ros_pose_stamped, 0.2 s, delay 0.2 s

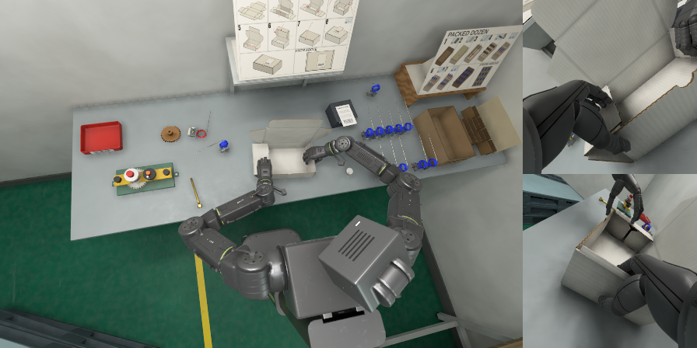R 482 -161 29, -12 10 -99, 18 98 8, 15, tips 14 27 103, 18 53 105, 4 56 104, -10 58 102, -24 57 92. L 460 66 77, 31 -12 -94, -94 14 -33, 65, tips 13 -1 104, 17 -78 105, 3 -78 105, -11 -78 102, -23 -79 90. Base. Camera 142 246 1133, 27 -14 -95, -16 -98 9
right_pose: {position: {x: 0.4819, y: -0.1605, z: 0.0289}, orientation: {x: -0.088, y: -0.993, z: -0.046, w: 0.066}}
right_gripper: {position: 0.0148}
right_thumb: {thumb_x: 0.0137, thumb_y: 0.0270, thumb_z: 0.1028}
right_index: {index_x: 0.0178, index_y: 0.0530, index_z: 0.1050}
right_middle: {middle_x: 0.0036, middle_y: 0.0557, middle_z: 0.1044}
right_ring: {ring_x: -0.0104, ring_y: 0.0583, ring_z: 0.1019}
right_little: {little_x: -0.0236, little_y: 0.0569, little_z: 0.0915}
left_pose: {position: {x: 0.4604, y: 0.0658, z: 0.0768}, orientation: {x: -0.640, y: 0.749, z: -0.147, w: 0.082}}
left_gripper: {position: 0.0651}
left_thumb: {thumb_x: 0.0128, thumb_y: -0.0006, thumb_z: 0.1044}
left_index: {index_x: 0.0175, index_y: -0.0782, index_z: 0.1054}
left_middle: {middle_x: 0.0034, middle_y: -0.0783, middle_z: 0.1050}
left_ring: {ring_x: -0.0107, ring_y: -0.0780, ring_z: 0.1020}
left_little: {little_x: -0.0232, little_y: -0.0791, little_z: 0.0897}
base: {forward: 0.0000, left: 0.0000, turn_left: 0.000}

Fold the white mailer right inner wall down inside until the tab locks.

right_pose: {position: {x: 0.4813, y: -0.1616, z: 0.0122}, orientation: {x: -0.087, y: -0.992, z: -0.064, w: 0.068}}
right_gripper: {position: 0.0000}
right_thumb: {thumb_x: 0.0147, thumb_y: 0.0439, thumb_z: 0.0966}
right_index: {index_x: 0.0168, index_y: 0.0380, index_z: 0.1000}
right_middle: {middle_x: 0.0035, middle_y: 0.0496, middle_z: 0.1029}
right_ring: {ring_x: -0.0104, ring_y: 0.0555, ring_z: 0.1012}
right_little: {little_x: -0.0225, little_y: 0.0535, little_z: 0.0916}
left_pose: {position: {x: 0.4580, y: 0.0669, z: 0.0653}, orientation: {x: -0.646, y: 0.749, z: -0.134, w: 0.067}}
left_gripper: {position: 0.0501}
left_thumb: {thumb_x: 0.0129, thumb_y: -0.0007, thumb_z: 0.1044}
left_index: {index_x: 0.0174, index_y: -0.0781, index_z: 0.1054}
left_middle: {middle_x: 0.0026, middle_y: -0.0553, middle_z: 0.1031}
left_ring: {ring_x: -0.0106, ring_y: -0.0782, ring_z: 0.1019}
left_little: {little_x: -0.0231, little_y: -0.0792, little_z: 0.0897}
